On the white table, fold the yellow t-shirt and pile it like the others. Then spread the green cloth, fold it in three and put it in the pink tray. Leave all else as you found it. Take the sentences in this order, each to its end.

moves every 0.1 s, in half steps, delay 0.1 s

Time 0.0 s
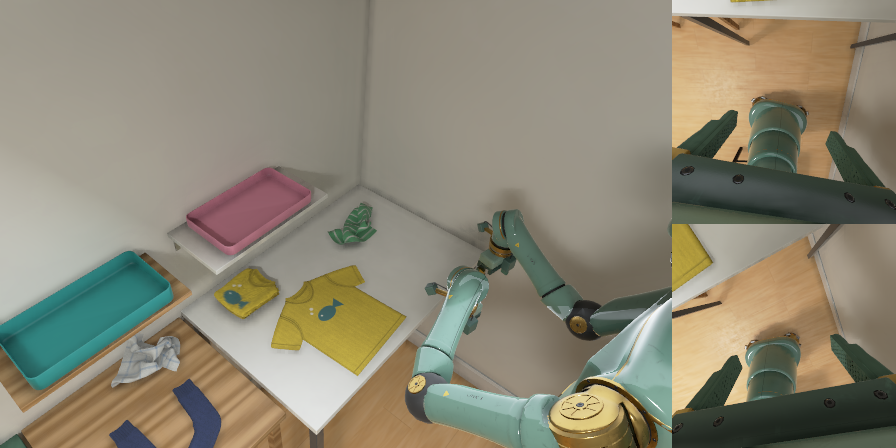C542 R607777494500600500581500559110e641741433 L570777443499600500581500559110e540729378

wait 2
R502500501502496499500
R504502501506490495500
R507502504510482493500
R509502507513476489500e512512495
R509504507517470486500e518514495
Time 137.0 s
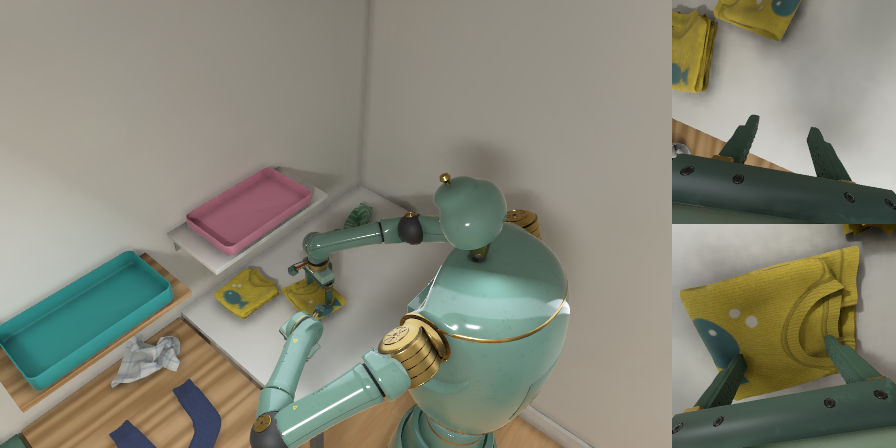C542 R483829528500600500441500581097e554758529 L468810462485590540569539439060e464752370

R502502501
R502502501
hold
R500502500
R500502500
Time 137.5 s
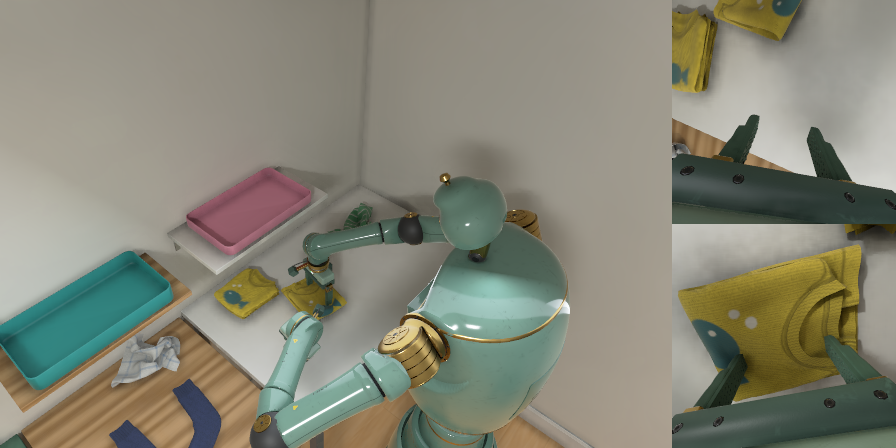C542 R483830528500600500441500581097e554758529 L468810462485590540569539439060e464752370

hold
R501500498500500500497
R500500500500500500496
hold
R500500500500500500503
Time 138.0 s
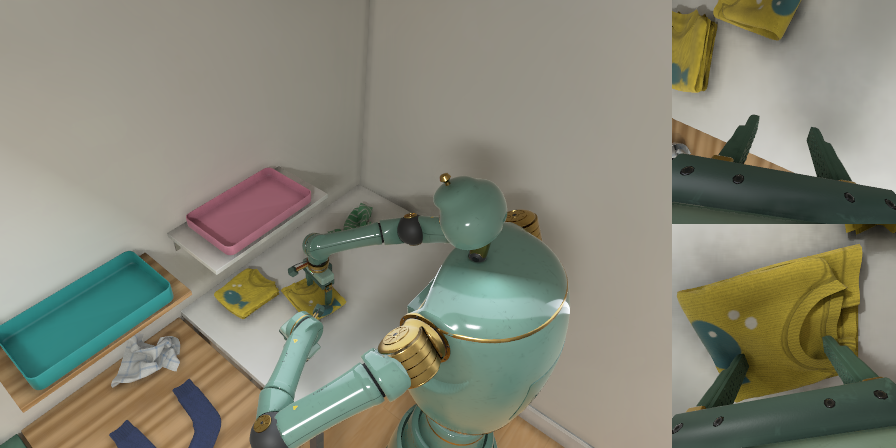C542 R483830528500600500441500581093e553758528 L468810462485590540569539439060e464752370

hold
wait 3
R502502499
hold
R500502500
R500502500
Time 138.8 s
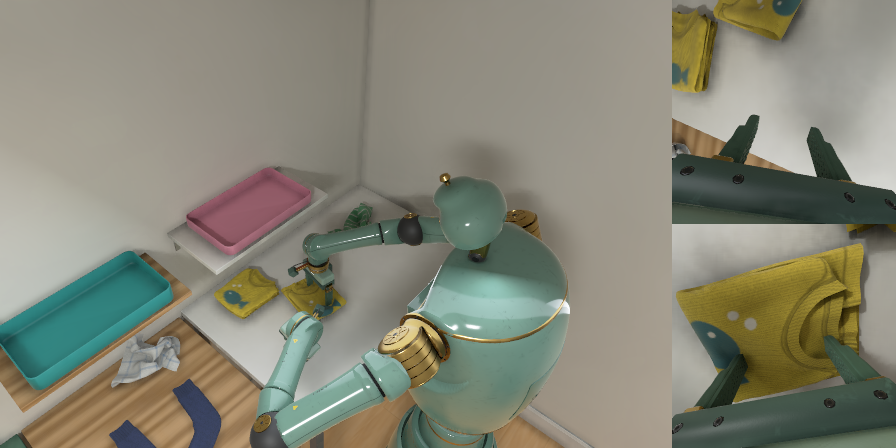C542 R483830528500600500441500581096e553758528 L468810462485590540569539439060e464752370

hold
hold
R504502495
R513502485
R520502474
R525502472
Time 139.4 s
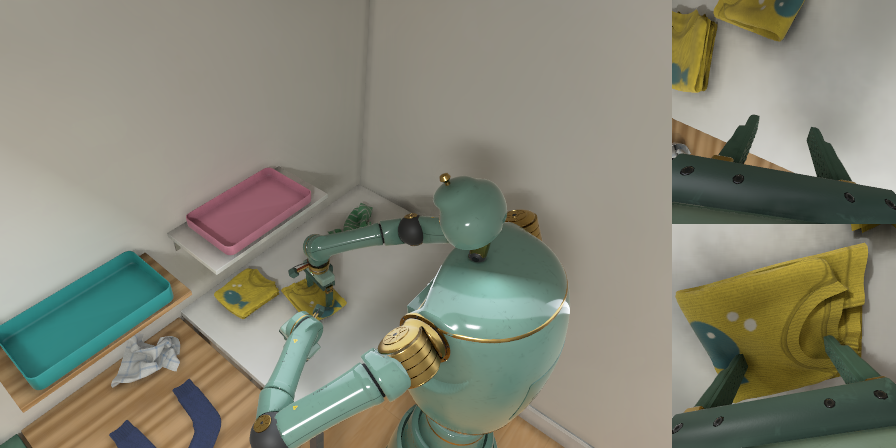C542 R484831527500600500441500581095e554759529 L468810462485590540569539439060e464752370

R523502471
R520502473
R520502473500504500500
R520504473500512500500
R518504474500518500500
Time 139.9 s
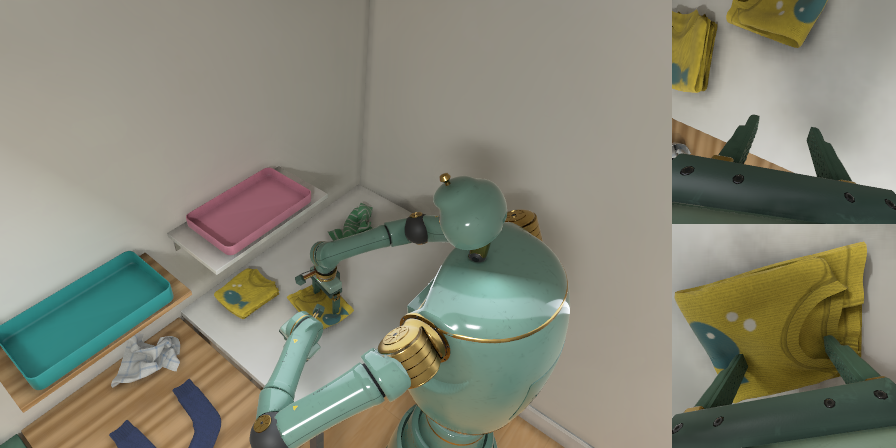C542 R489831520500600500441500581095e559762533 L468810462485590540569539439060e464752370

R515502475500520500500
R515502475500520500500
R515502475500520500500
R515502475500520500500
R515502475500520500500
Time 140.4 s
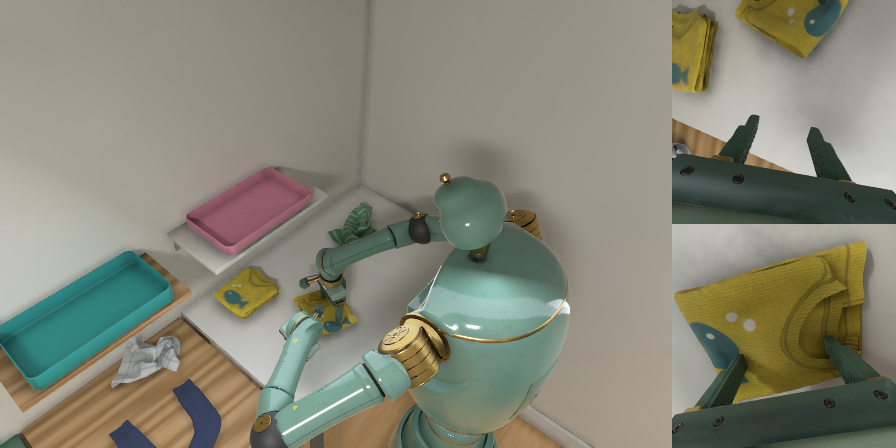C542 R494831513500600500457500590095e562763534 L468810462485590540569539439060e464752370

R514504475500520500500
R513504477500520500500
R513502477501520498500
R514502475502522499500
R514502475502522501500
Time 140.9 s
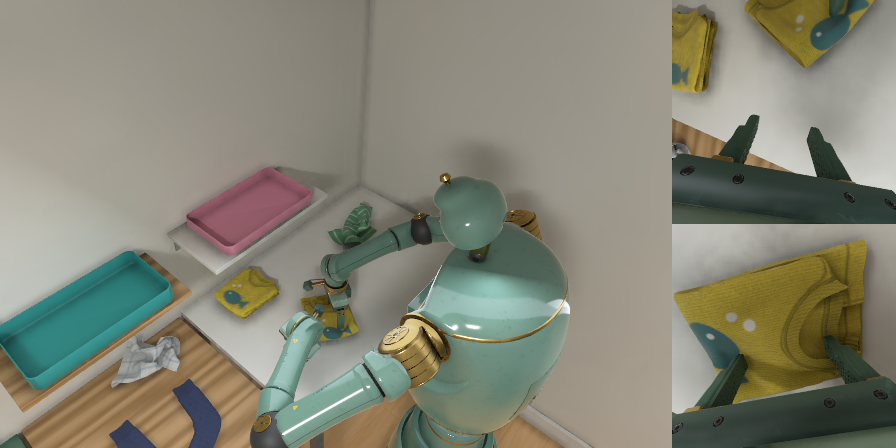C542 R497831506500600499475501597095e563764535 L468810462485590540569539439060e464752370

R515504475500520500500
R515504475500520500500
R514502475500520500500
R514502475500520500500
R514502473502522501500
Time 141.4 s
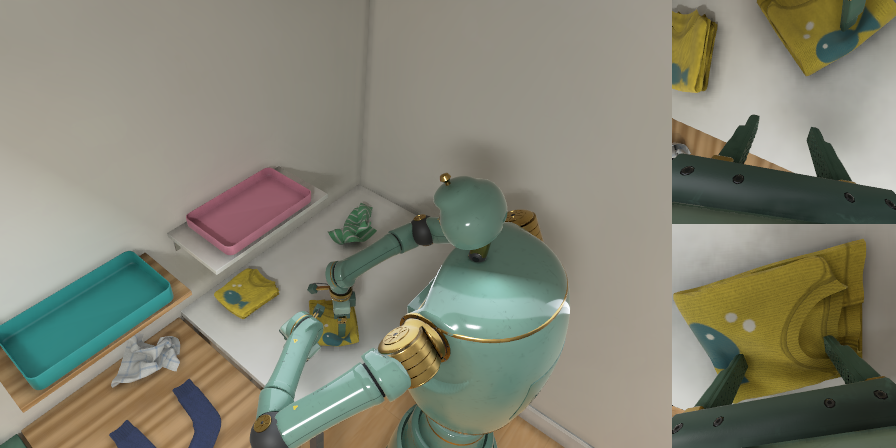C542 R500831500500600499494501600095e563765534 L468810462485590540569539439060e464752370

R514502473502522501500
R514502473501522498500
R515504471501522498500
R515504471500522500500
R515502471502522501500
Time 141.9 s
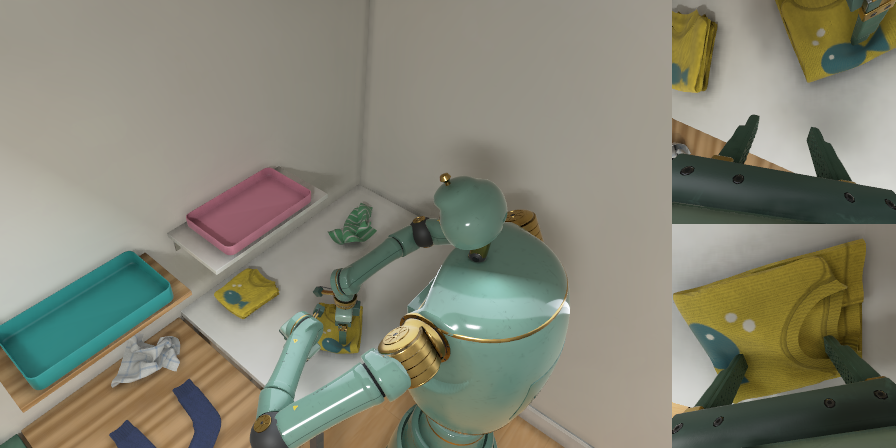C542 R503831493500600499512501599095e563766533 L468810462485590540569539439060e464752370

R515502471502522501500
R515504469501522498500
R515504469501522498500
R515502469500522500500
R517502470502522501500
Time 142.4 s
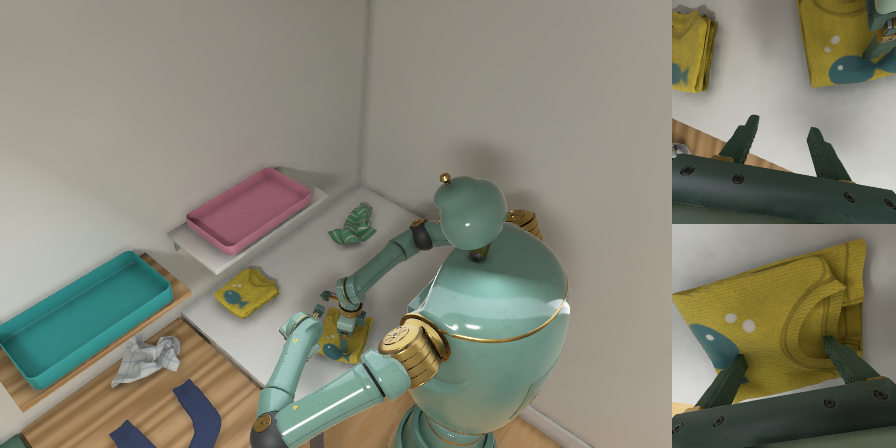C542 R507831485499600499535501594095e562767531 L468810462485590540569539439060e464752370

R517504471502522499500
R514504473501522498500
R515502471501522498500
R516502473502522499500
R516504473502522501500
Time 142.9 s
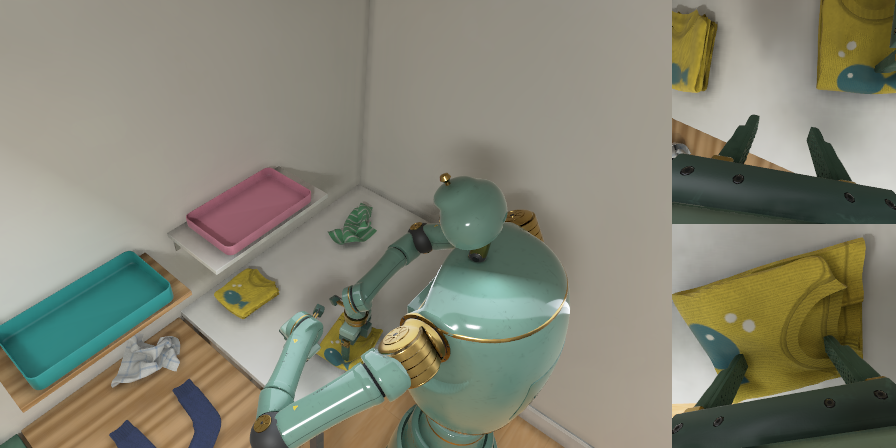C542 R511831477499600499553501585095e561768529 L468810462485590540569539439060e464752370

R515504475500522500500
R515502477501518498500
R517502478501510498500
R517504478
R516504480
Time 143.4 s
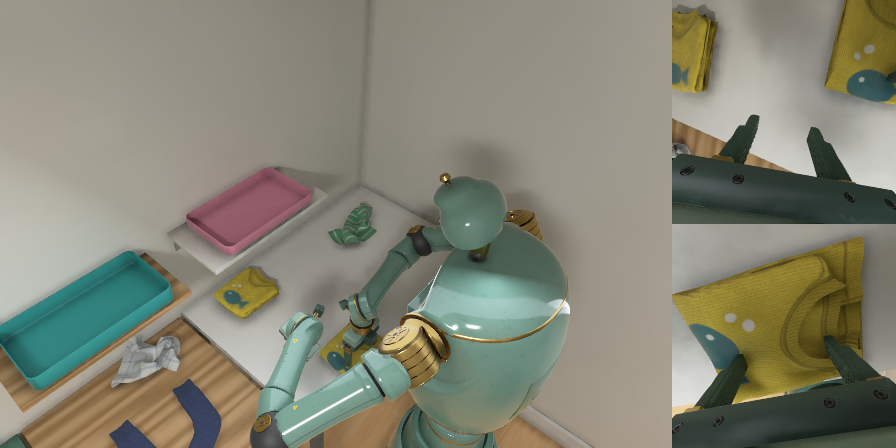C542 R514831471499600499567501575095e560769527 L468810462485590540569539439060e464752370

R513502483
R509502490
hold
hold
hold
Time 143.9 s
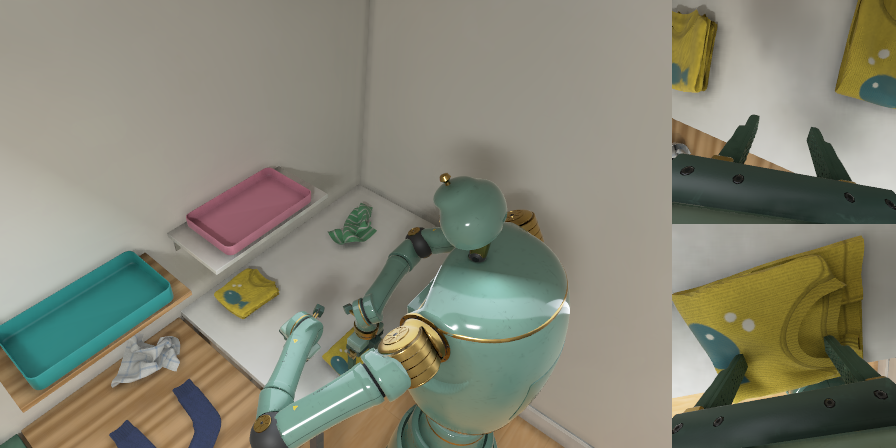C542 R517831467499600499567502574096e560770526 L468810462485590540569539439060e464752370

R505504497
R510502493
R513502489
R513502489
R513502489
R515502490
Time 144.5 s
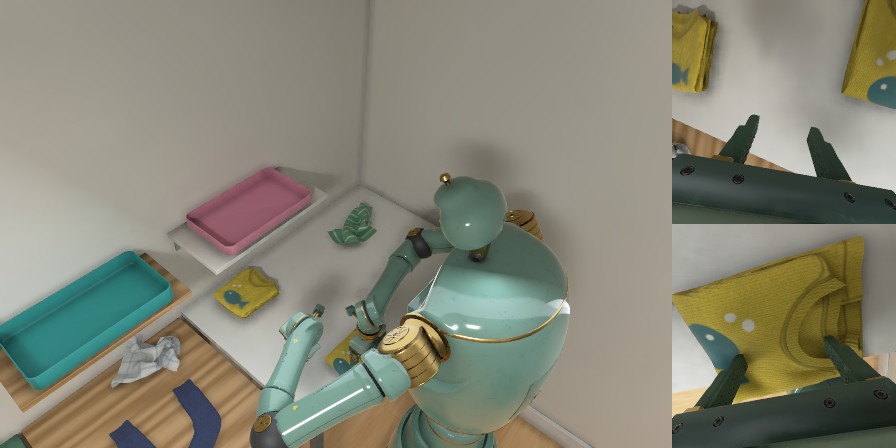C542 R519831465499600499567502574096e560770525 L468810462485590540569539439060e464752370

R515502490
R513502489
R510502493
hold
hold
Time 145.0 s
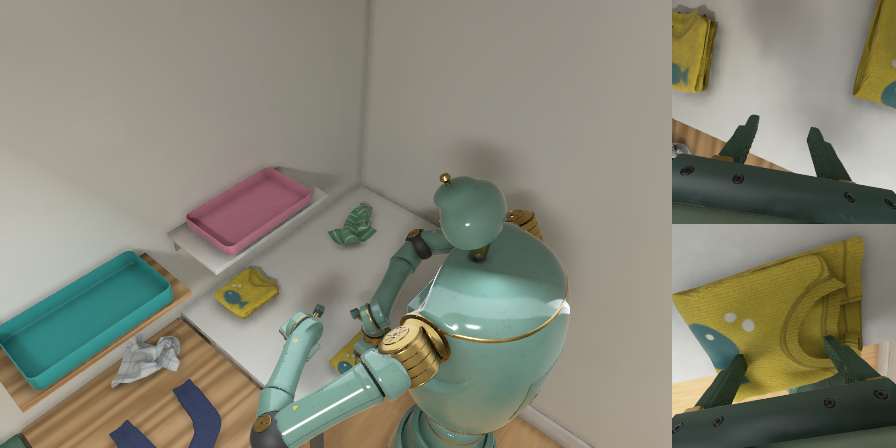C542 R522831463499600499567502574096e560770525 L468810462485590540569539439060e464752370

R502486501 L511498491
R500472500 L520498483
R500466500 L522500481
R501468498501498498497 L522500481
R501472502500488500500 L522498481
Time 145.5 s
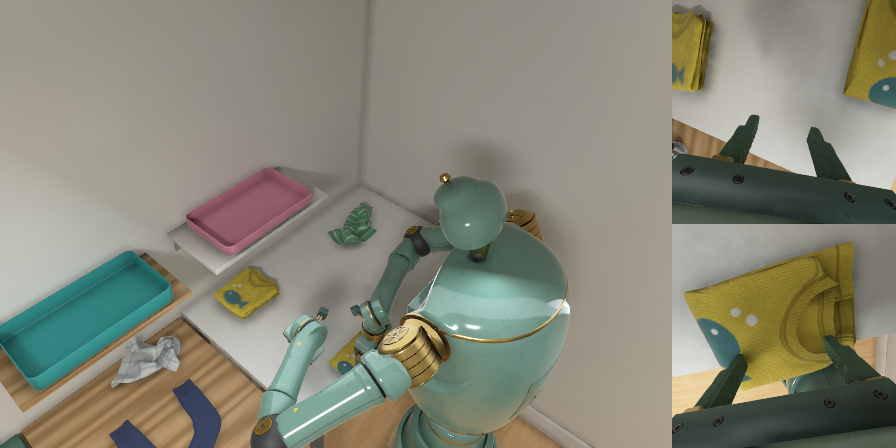C542 R522826463499600499567501574096e558767526 L472810460484590540569539439060e465752368

R501474504500478500497 L522500481
R502476507500474500500 L521500483
R504476509500474500497 L521500483
R506478514500474500500 L521500485
R506480516501474498497 L521498485
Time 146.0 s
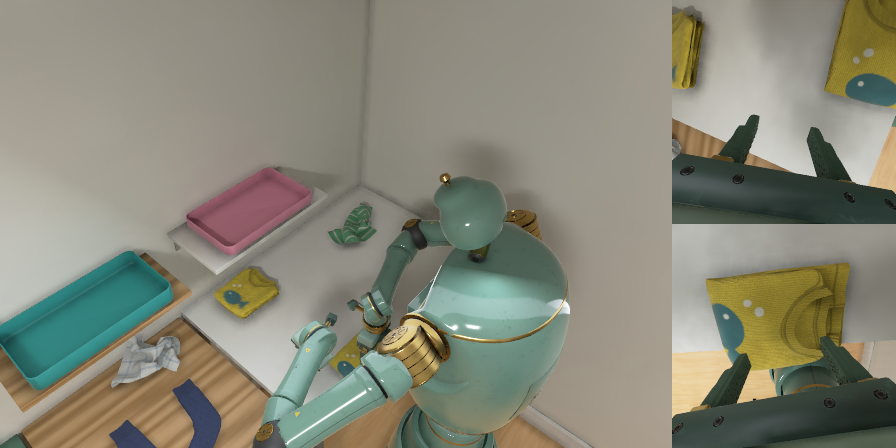C542 R522819464499600499552501585087e557763528 L477810455484590540569539439060e466751364

R507482521501474498500e510494517 L521498485
R508484523500474500496 L521498485
R510488524500474500500 L521500485
R508490523500476500500 L518500488
R506494514500486500500 L512498493
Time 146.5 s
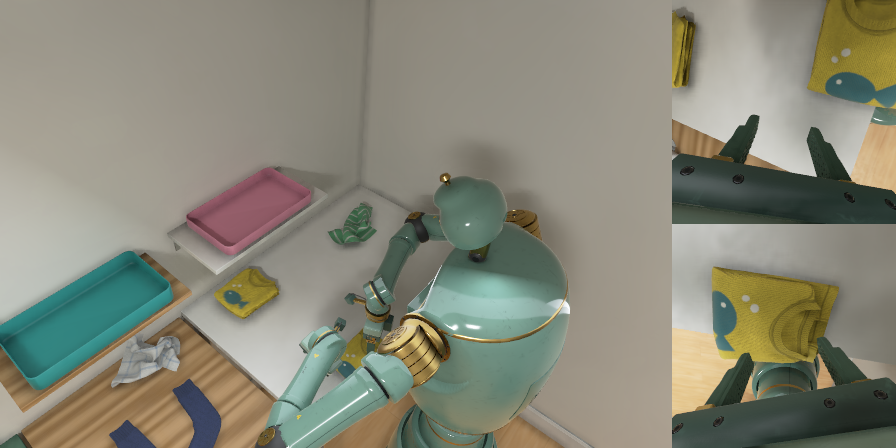C542 R524815470499600499529501596080e559761534 L483810451484590540569539439060e468750361

R503498505 L505498497
hold
hold
L500500500 B498501500
B490504500
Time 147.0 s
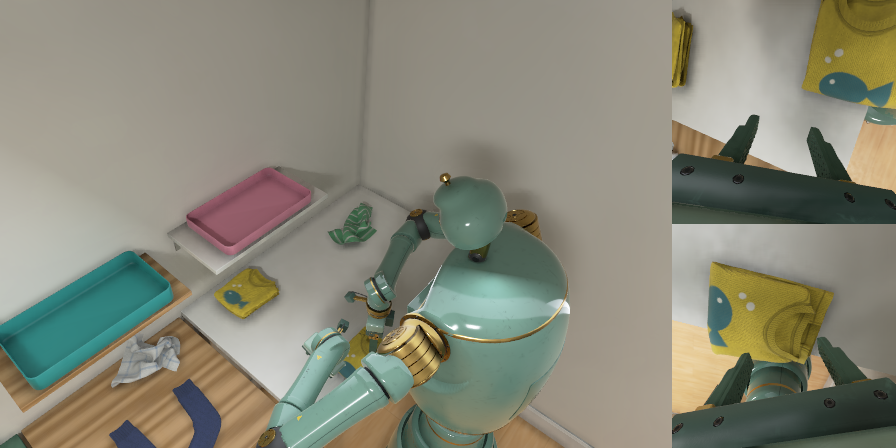C542 R525814472500600499523501597080e560760535 L484810450485590540569539439060e468750361

B480507499
B470511499
B461514499
B455516499
B451518499
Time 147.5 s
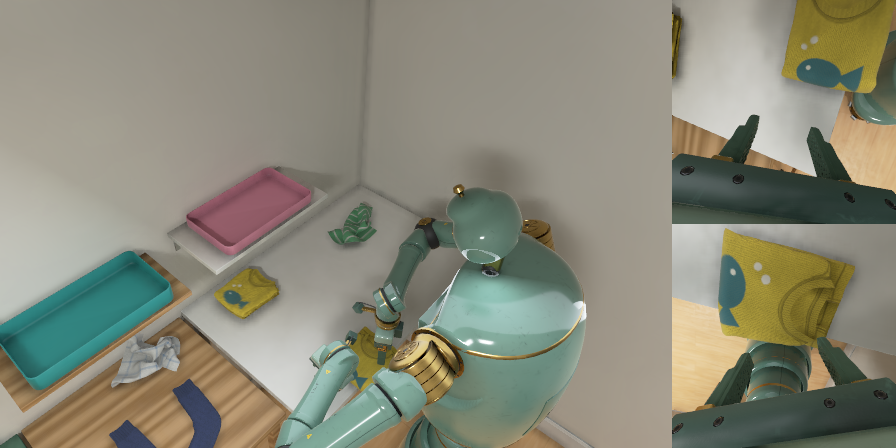C542 R531814460500600499523501597080e567760523 L491810438485590540569539439060e474750349

B449519498
B451518498
B454517499
B459515499
B467512499
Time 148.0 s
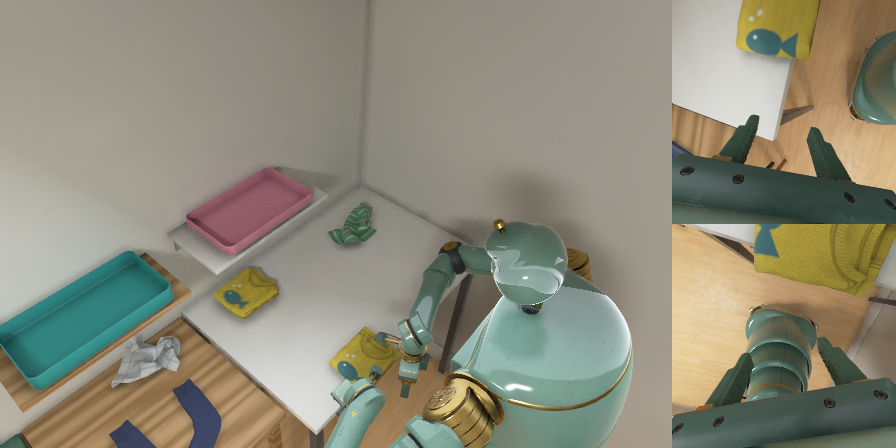C542 R545814435499600499524501597080e581760499 L504810414485590540568539438060e487750325

B476509499
B487504500
hold
hold
hold
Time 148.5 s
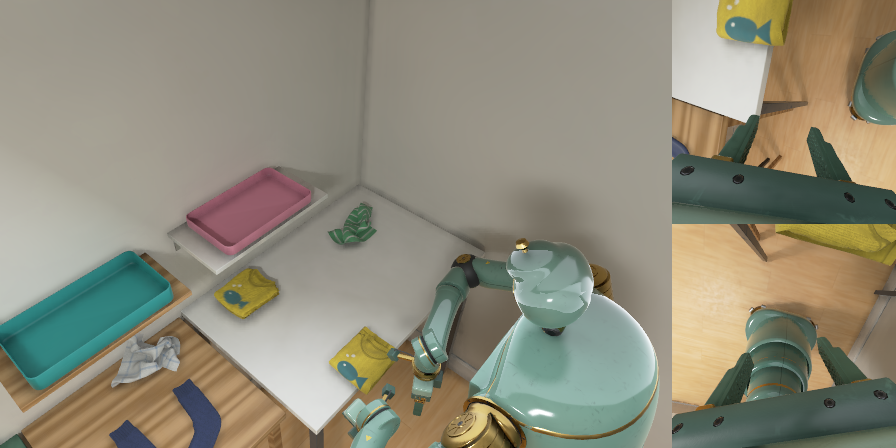C542 R551814425499600499524501597080e586760489 L510810404485590541568539438060e492750315

hold
hold
hold
R497500512501486502500 L499500504502500501500
R494500521501474502497 L496502505502500501503
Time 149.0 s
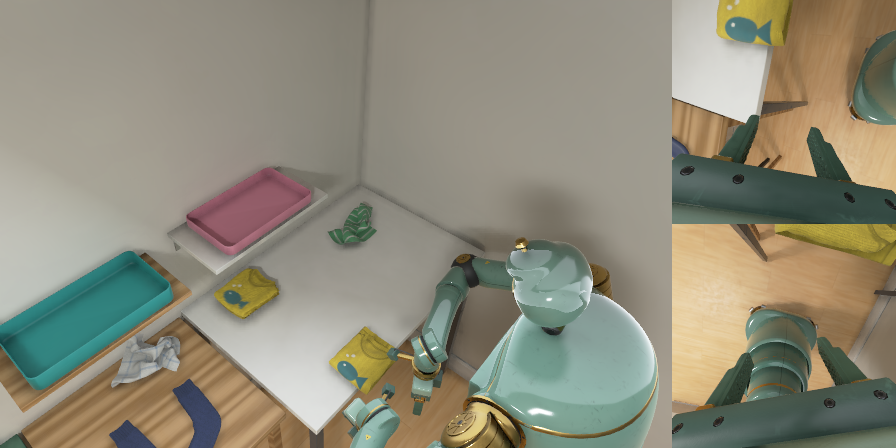C542 R550814426500600499524501597080e586760489 L509810404485590540568539438060e492750315

R492500527501468502500 L498502508502500501500
R492500527503468505500 L500502508504500501500
R493500525503468505500 L500502508
R495500524503468505500 L499504510503502503500
R495502524503468505500 L501504513
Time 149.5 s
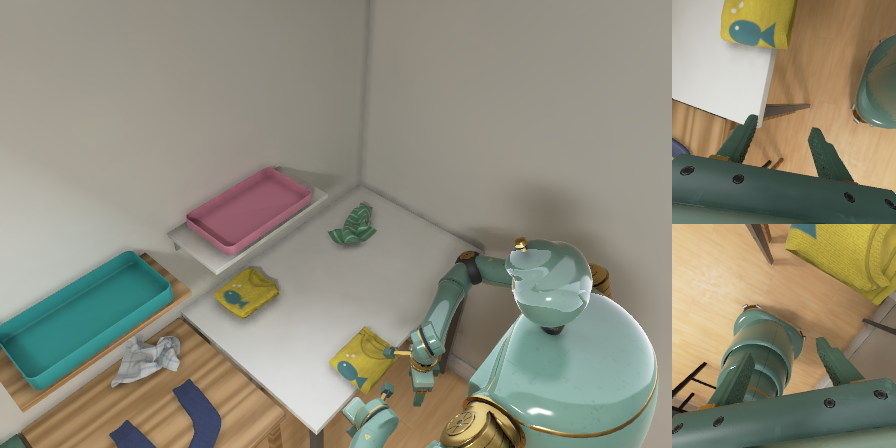C542 R548814432496600501496499600077e590761492 L509811406484589542568541439063e492751316

R493502525501470504497e520512510 L503504511504500501503
R493502523501470502500e521512508 L501504511
R496502522503468503500 L503506511504500501500
R496502522503468505500 L504506514
R496502520503468505500 L504506514502500501500
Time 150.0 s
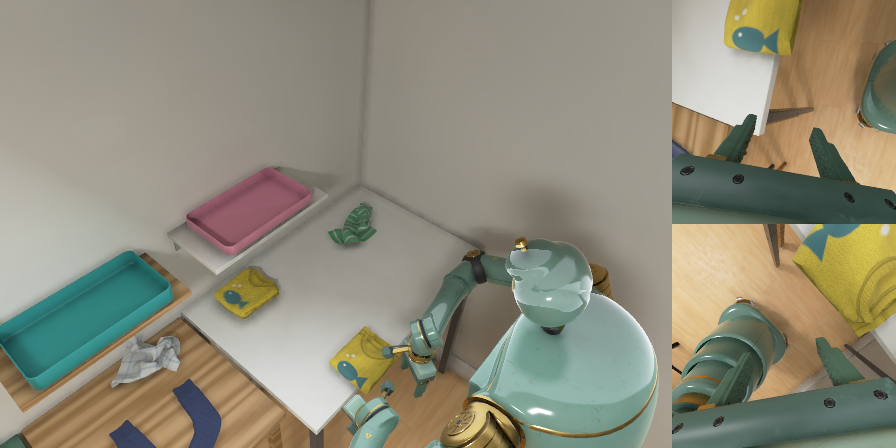C542 R547814439493600501467497594077e595763495 L509812410483588545567544440066e493754318

R496502520503468505500 L504506514504500501500
R496502520501470504500 L505508512503500503503
R497504518501470504500 L505508512
R499504516503468503496 L506506514504502501500
R499502516503468503500 L506506514
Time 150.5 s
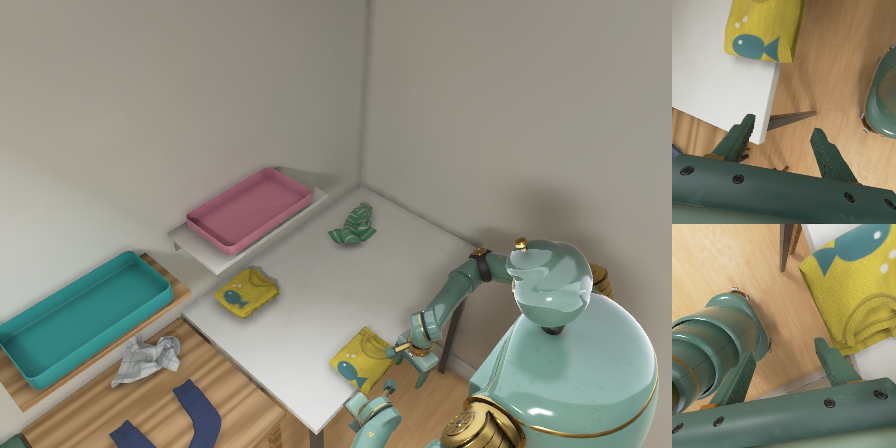C542 R546815444488599500440493580074e600764498 L510815413482586547566546441069e493758321

R499502516503470505500 L506508514503500503500
R497504518508480515500 L506508516509500507500
R494506519514492525500 L507508519512502510500
R496508520516496530500 L508506521513502512500
R496508520516496530500 L510508522513500512500
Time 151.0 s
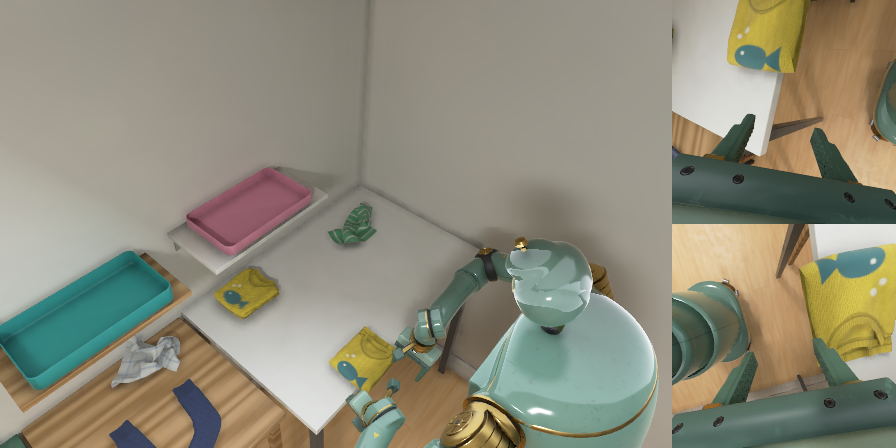C542 R545817449478597504426481564070e606766500 L511817418479582553563553443069e494762323

R496510522516496530500 L512508524513500512500
R496512520516498530500 L512510524513502514500
R499512518516498530500 L516510525513502514500
R499512518518496530500 L515510527513502512500
R497514516518496530500 L515512527513500512500
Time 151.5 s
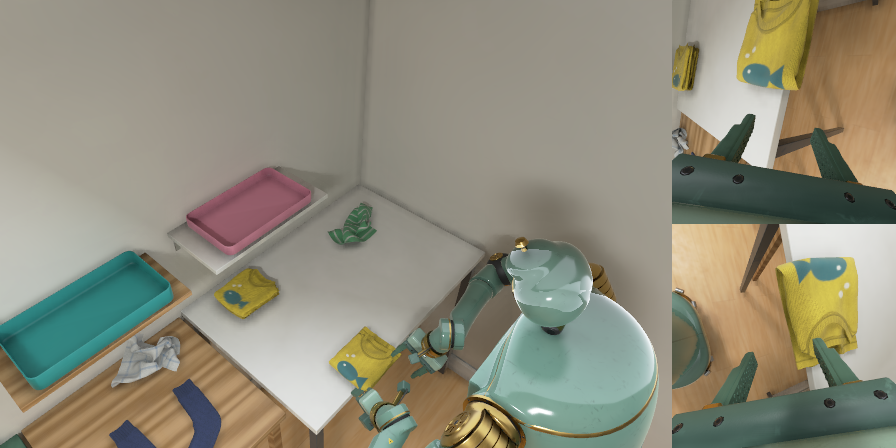C542 R544820455452586517434451557070e617772500 L514820425470572562555566450069e499771326

R496514515517496528500 L516512525513500512500
R496514513517496528500 L516512525513502512500
R497512512516496530500 L516514525513502512500
R495512509516496530500 L514512523513502512500
R495510509516496530500 L515512521513502512500e517522513
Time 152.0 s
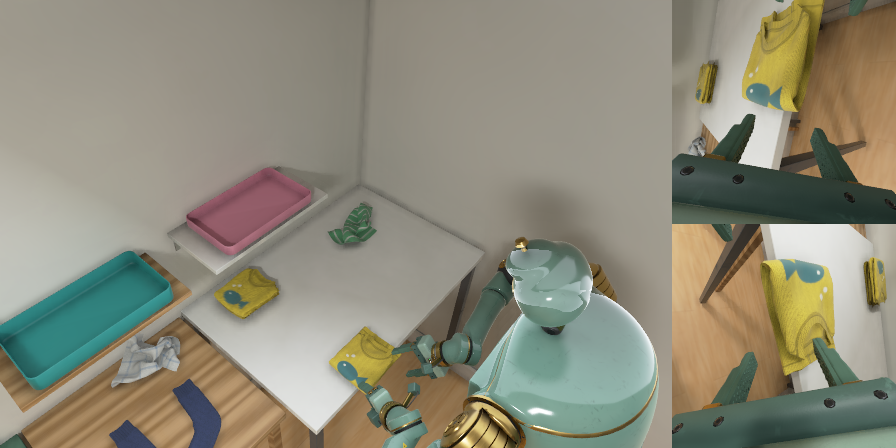C542 R543823458430566527448427544070e625776499 L518823432463560571547578458069e505779330

R496510505519498528500 L511512520516500517500e519524514
R494510505519500526497 L509510519519500522497e526526512
R495512503522500525500 L512510518522500525500e530526511
R497510503522500523500 L512510518522500523500
R498512501521500523500 L512512516521500523500
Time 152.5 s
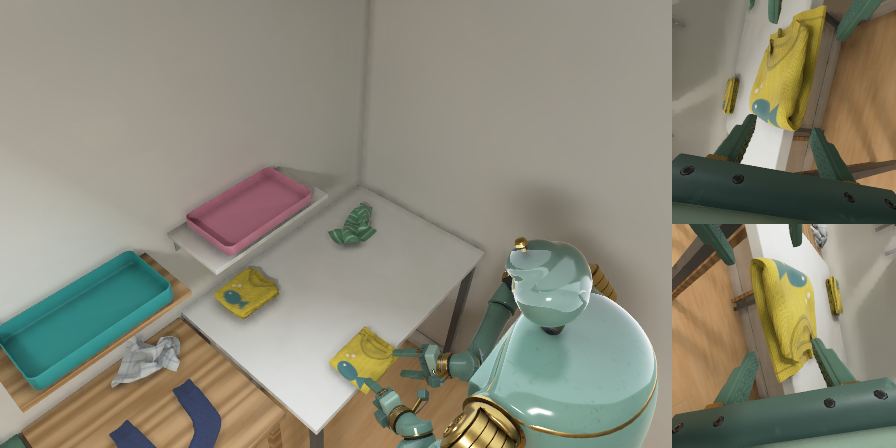C542 R541826460417544535466411531067e628781495 L521826437456544578534589469066e511786333

R497512503520500524500 L510512515520500524500
R498512501522500525500 L510514515522500525500
R500510500521500523497 L511512513521500523500
R500506500513500514500 L509508507513502514497
hold
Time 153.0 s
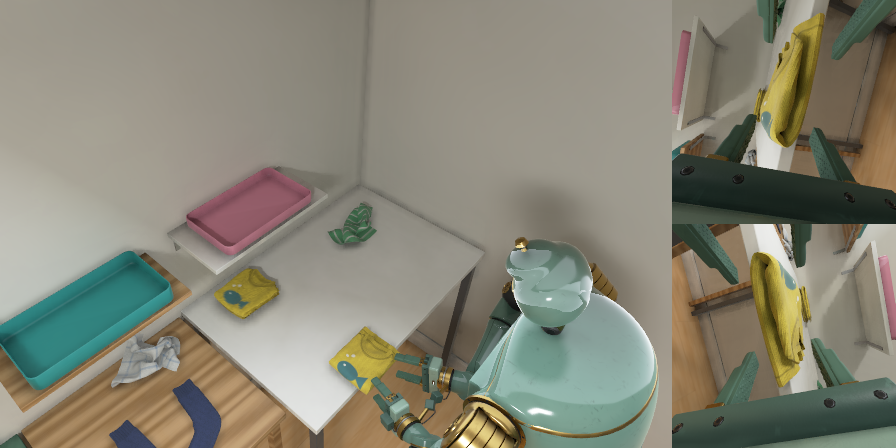C542 R541830461410516541487401512066e628787488 L524830442449516585513599489066e520792338

L498498499500500500500
hold
hold
hold
R498504501500498500516 L497504503500500500517
R494508505 L494508505
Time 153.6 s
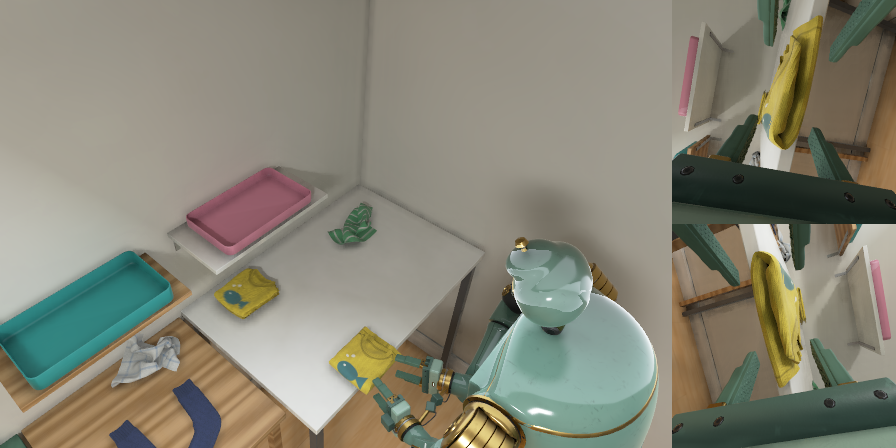C542 R541830461410511541491401508064e628787487 L524830442449511585509599492063e520793339

R490506507 L491506508
R489500509e486494504 L489502509
R489498509 L489500509
R488500511 L489500509
R488500511 L488498511
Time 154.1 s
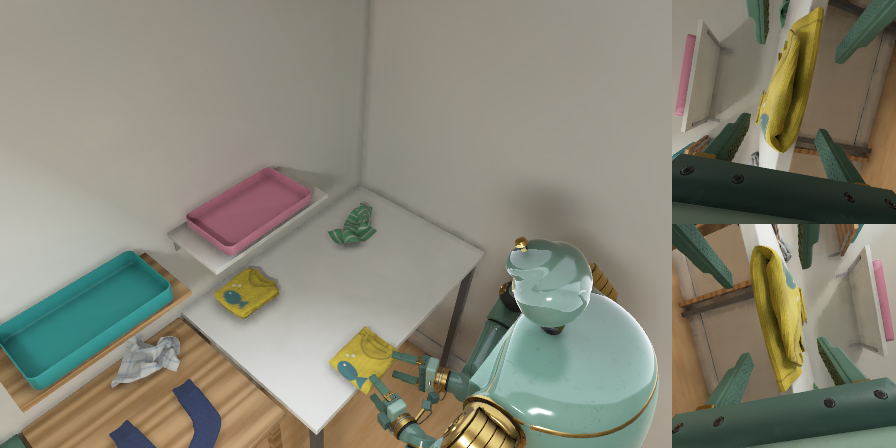C542 R538831463409511541491401508080e626786488 L522832444449511585509599492080e520793341

R488500511 L488498511
R488498511 L489500509
R489498509498500499480 L490500507498500499480
R494498505 L493498504
R498496501500500500477 L498496501500500500460
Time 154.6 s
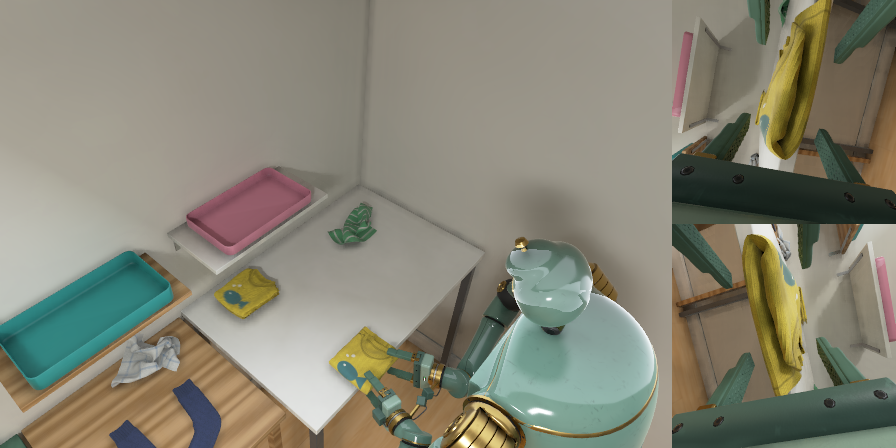C542 R535831466409512541491401508063e624785489 L518832447449512585509599492080e518792343

R500496500 L500496500
L500496500
R502498501
hold
hold
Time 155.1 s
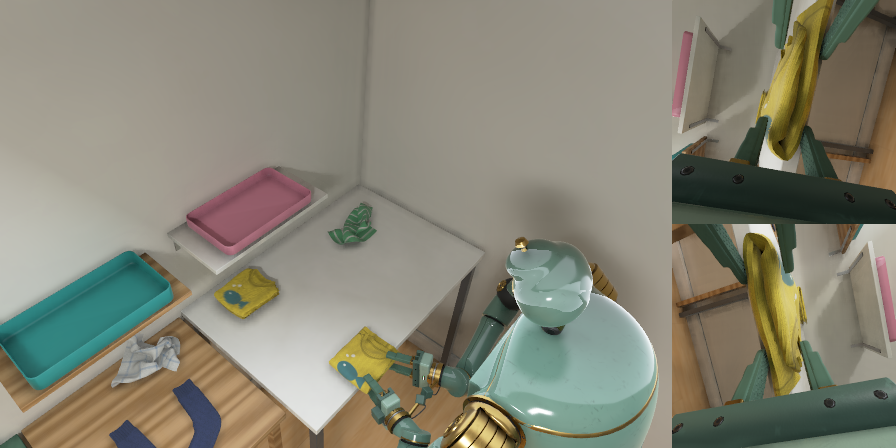C542 R535831466409512541491401508040e624785489 L518831448449512585509599492040e518792343

R501500498500500500484 L500500500500500500484
hold
L500498500500500500497
R500498500 L501498498500500500490
hold
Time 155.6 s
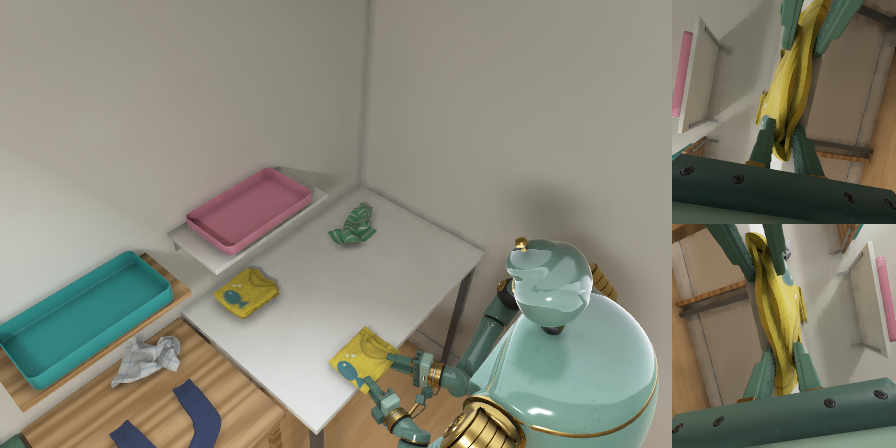C542 R535831466409512541491401508024e624785489 L518831448449512585509599492022e518792343

L502500501500500500509
hold
hold
hold
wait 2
R500500500500500500490 L500498500500500500490
